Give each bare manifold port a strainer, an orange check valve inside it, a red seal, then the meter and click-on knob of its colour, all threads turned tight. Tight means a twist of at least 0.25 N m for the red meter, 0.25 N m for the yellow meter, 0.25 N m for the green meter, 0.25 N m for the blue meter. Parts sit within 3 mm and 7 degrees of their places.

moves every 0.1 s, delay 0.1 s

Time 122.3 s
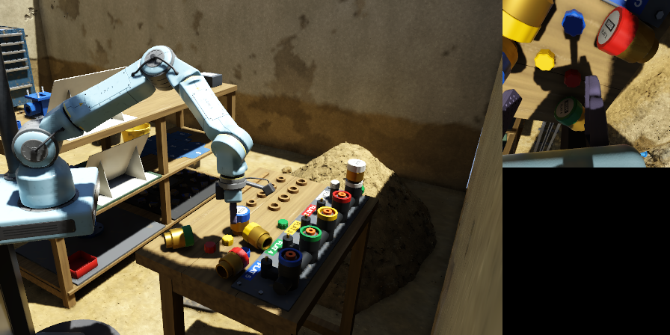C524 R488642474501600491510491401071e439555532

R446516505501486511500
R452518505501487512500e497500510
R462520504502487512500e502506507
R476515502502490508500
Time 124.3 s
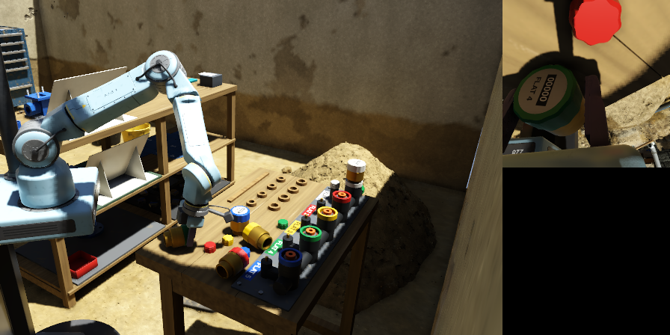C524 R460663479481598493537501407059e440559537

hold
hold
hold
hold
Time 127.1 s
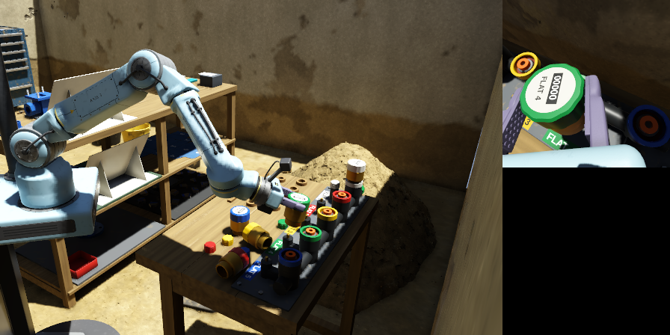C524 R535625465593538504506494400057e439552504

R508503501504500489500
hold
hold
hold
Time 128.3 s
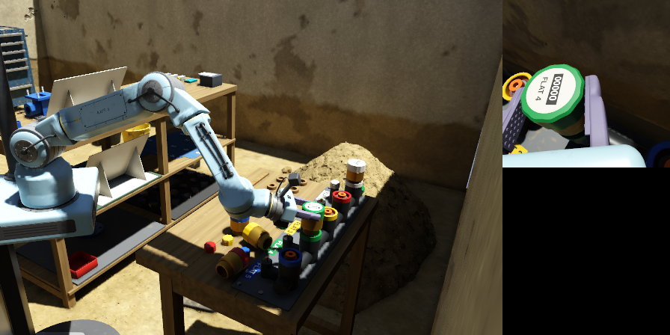C524 R544631465596526505505498400057e445565501

hold
R500502501500499500490
hold
hold
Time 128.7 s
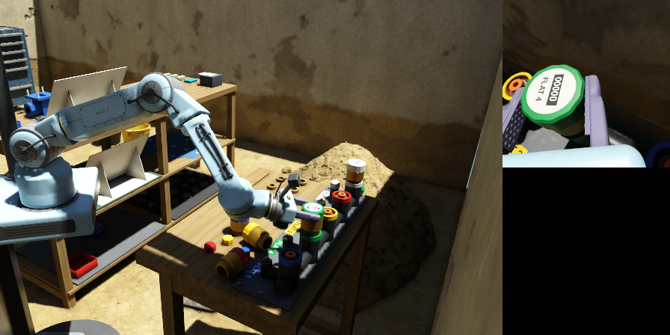C524 R544631465597526505506498400056e445565500

hold
hold
R498502500500508500500
R496502500500516500500
R495502500500519500500
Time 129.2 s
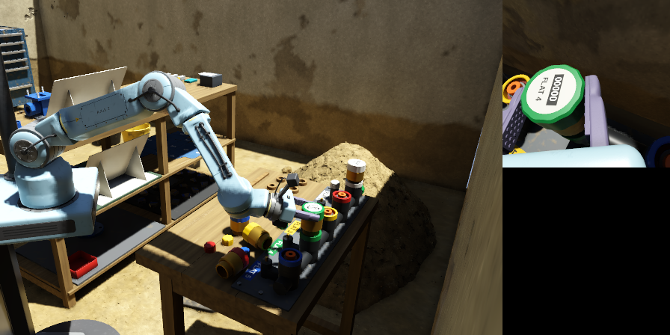C524 R543631464597525497498498400056e445565502

R495503501500518500510
R497503501500511501509
R499503502500504501500
hold
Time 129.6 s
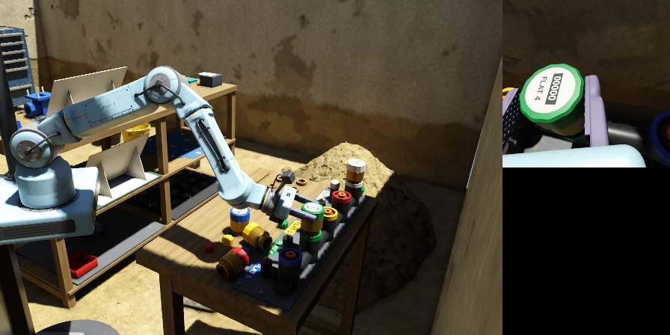C524 R542631464594525477477498403066e446564514

R500499502
R500485500
R500471499500498501500
R500477500501494505500
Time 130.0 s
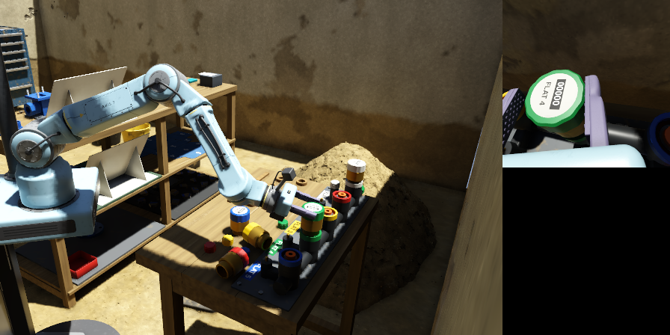C524 R542627464594526477477498403066e445563515

R501494501501491510466
R502502502501489512500
R501502503501488512460
R501501502501488511460
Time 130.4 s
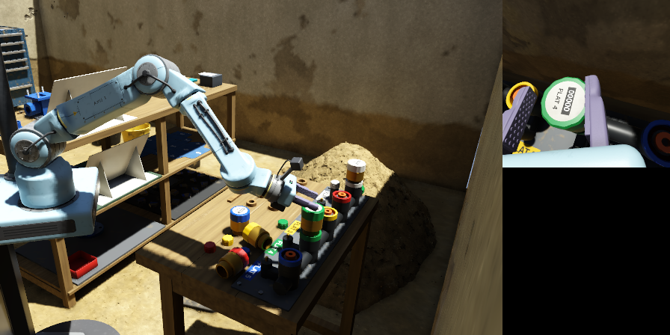C524 R542624465592539491491498400047e441556507

R501502503502489511469e498499482
R500502503501492509500
hold
hold
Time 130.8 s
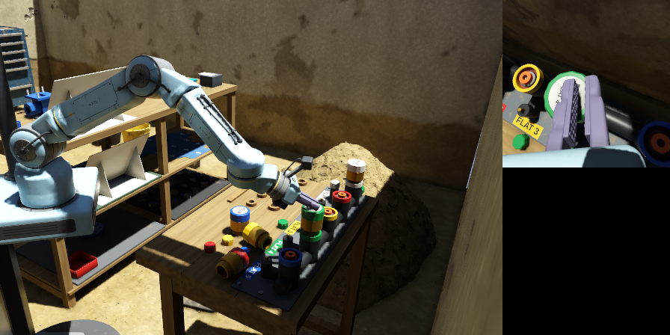C524 R543625466586551504505500400008e439554499

hold
R500500500500499500491
hold
hold
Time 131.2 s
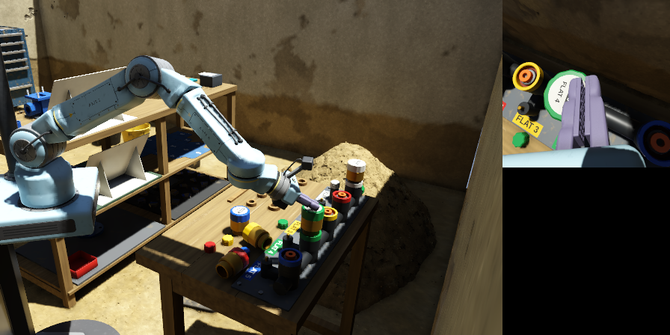C524 R543625466586551505506500400000e439554499

hold
R500504500
R500510500
R494511504
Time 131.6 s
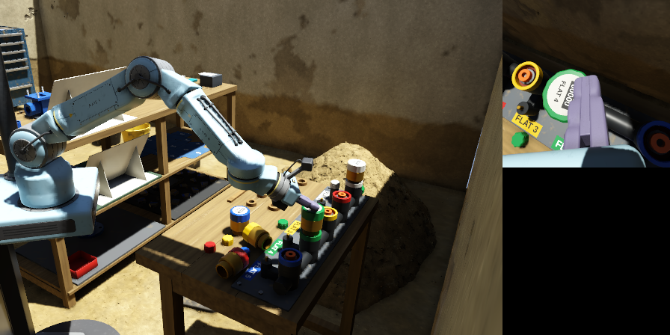C524 R543626466586551505506500400000e439555499

R482507510
R482508520
R494508530
R510508528
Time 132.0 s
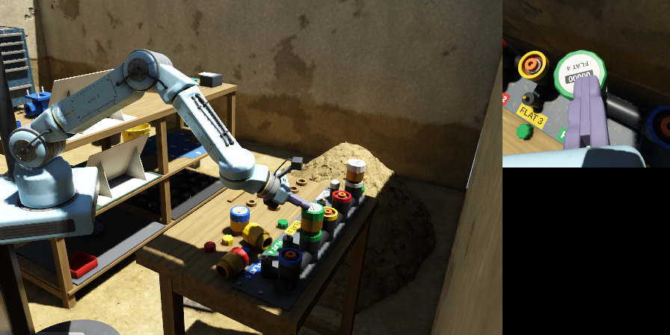C524 R537626471586550504505500400000e438551502

R524507518
R526507500
R521507484
R507507475
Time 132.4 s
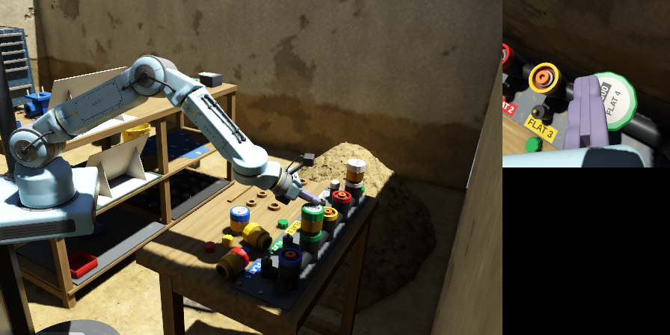C524 R546627475586551505506500400000e441555504

R490507474
R477507483
R471508500
R479508516
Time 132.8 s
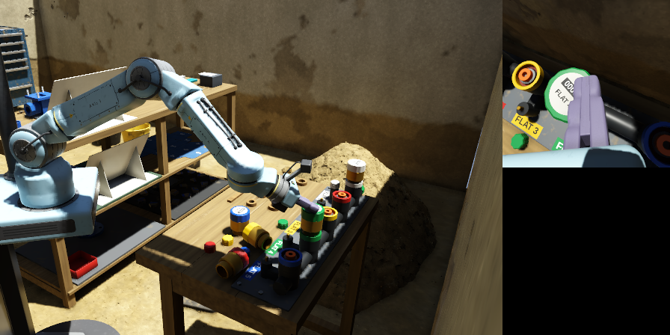C524 R541627467586550505506500400000e440555499

R493508527
R509508527
R523507519
R527507501
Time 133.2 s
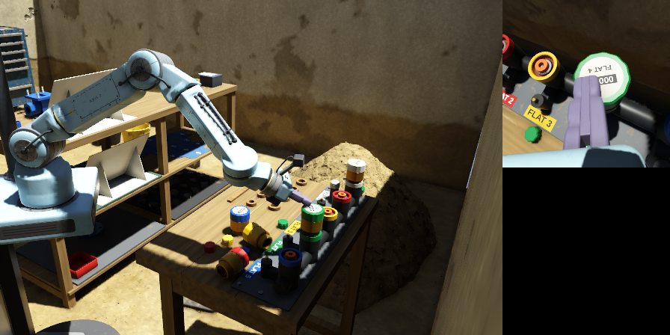C524 R541627476586550505506500400000e439552505

R521507484
R507507476
R491507474
R478507483
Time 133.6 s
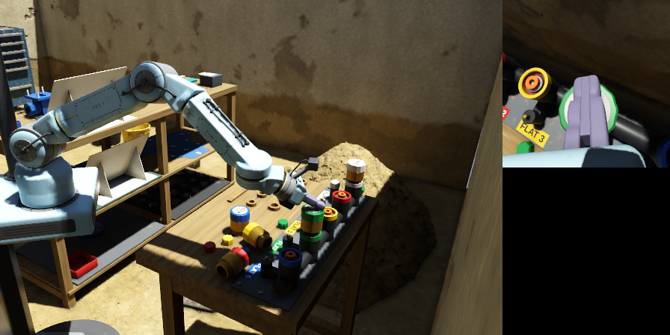C524 R547627470586550505506500400000e441558500

R471508499
R478508516
R492508528
R508508527
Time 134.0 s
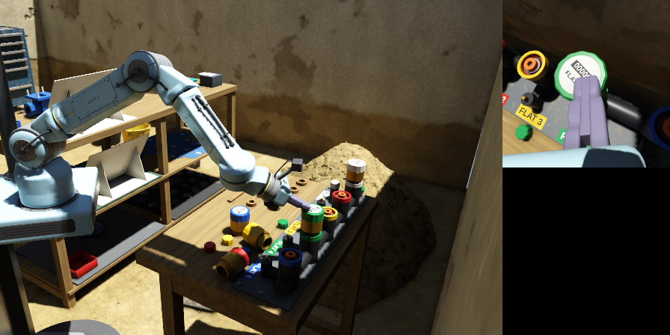C524 R538627471586550504505500400000e438552501

R523507518
R527507501
R522507484
R508507475e504512478
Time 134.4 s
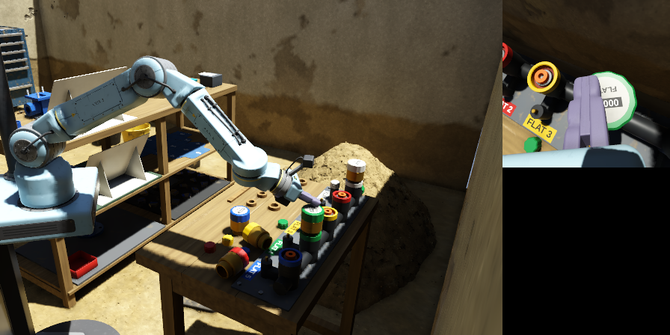C524 R546628475586551505506500400000e441555504

R491507474e497500481
R484507480
R488507490
hold
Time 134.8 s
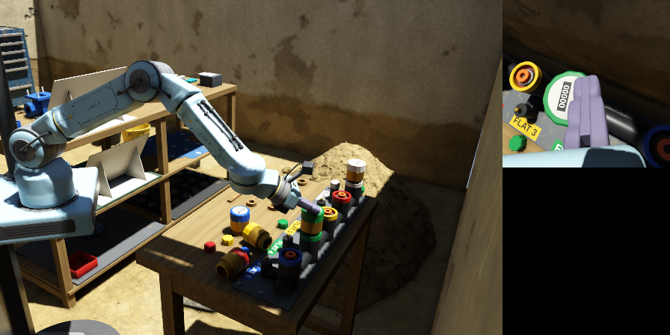C524 R543628467586550505506500400000e440556497

hold
R489508502
R479508508
R482509518
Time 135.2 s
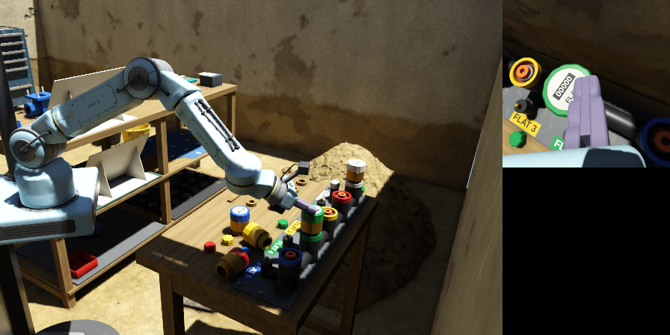C524 R540628467587550505506500400000e439555497

R493509525
R507509525
R516507521
R513502513
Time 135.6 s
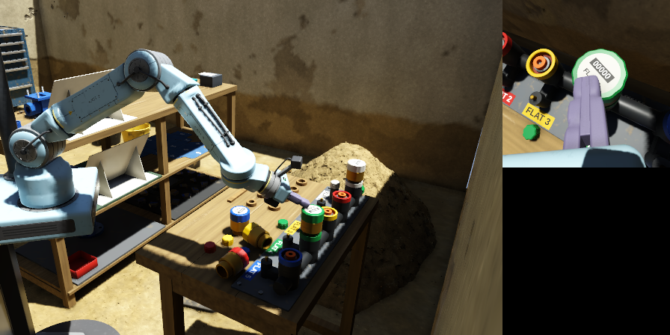C524 R539628476586550505506499400000e438551503

R506496503500500501530
R506494487501498498500
R508496469501496496540
R507500464501495495540
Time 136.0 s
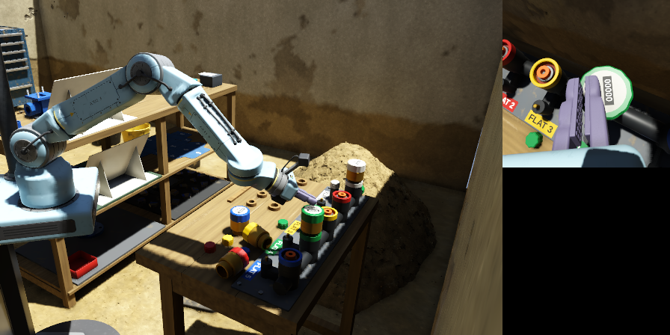C524 R543626473587549506507500400010e439553502

R506500473501495494540
R503500486501495493540
R502502495501496494527
R501511501
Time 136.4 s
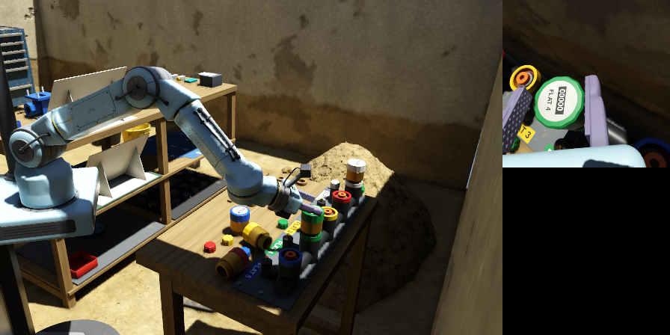C524 R544627463590541513515500401066e440559491

R500520502500499499497
R499520502
R499512503500500499496
R500504503
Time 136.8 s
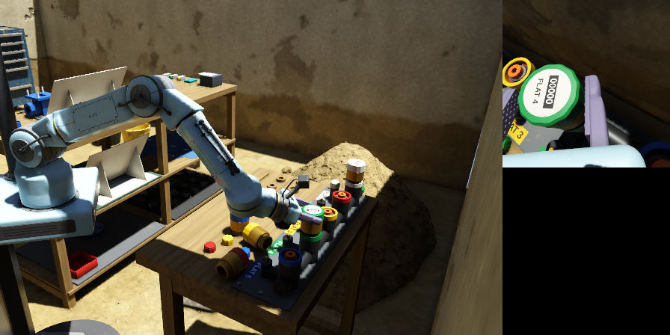C524 R544633464591539515516500401067e442563489

R500502502
hold
hold
R500500500500500500484
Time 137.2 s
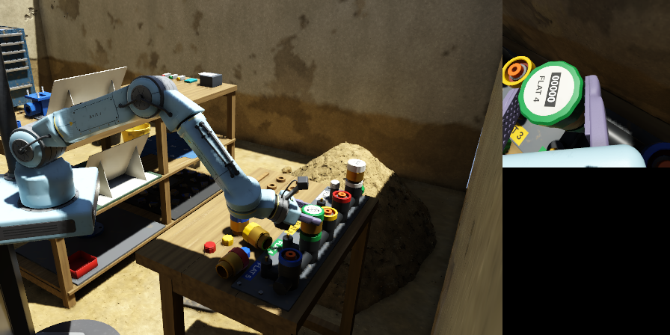C524 R544634465591539515516500401065e442564490

hold
hold
hold
hold
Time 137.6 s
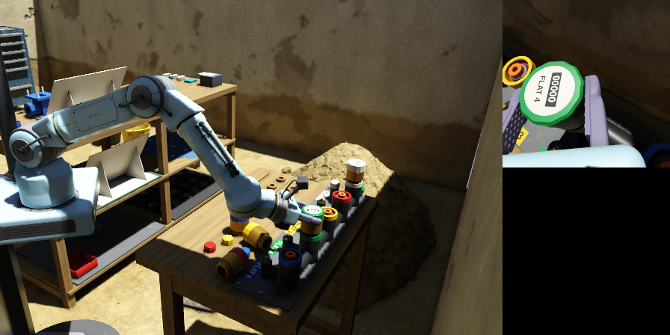C524 R544634465591539515516500401057e442564490

hold
R500500499500502500490
R498500499500508500500
R496500498500516500500
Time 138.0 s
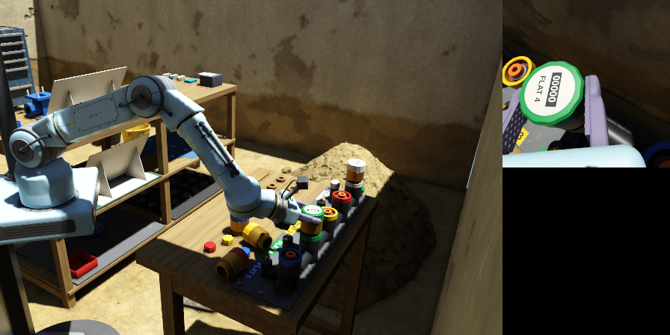C524 R544634465591539513514500401056e442564490

R495500498501520501500
R495500499501520501500
R496500499501515500500
hold
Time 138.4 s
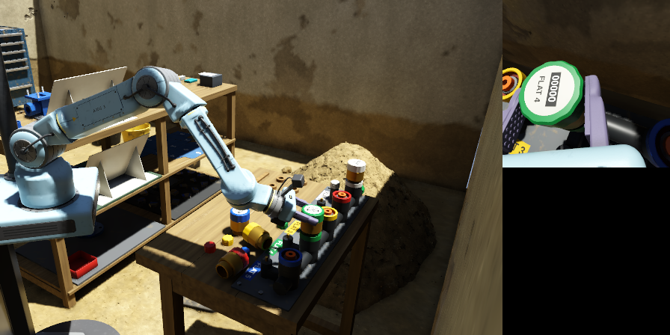C524 R543634464592539493493500400057e443560499

hold
hold
R499499500500505500515
hold
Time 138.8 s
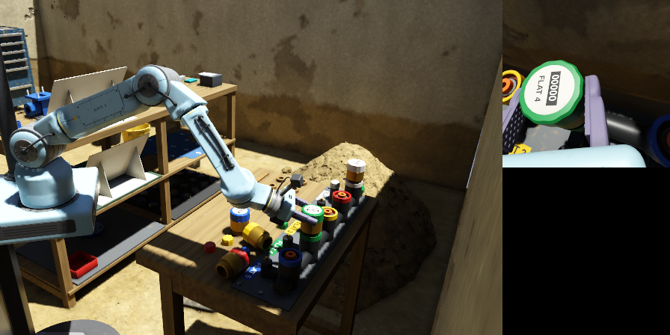C524 R542634464592539491490500400057e443560501

hold
hold
R501493500
R501478498
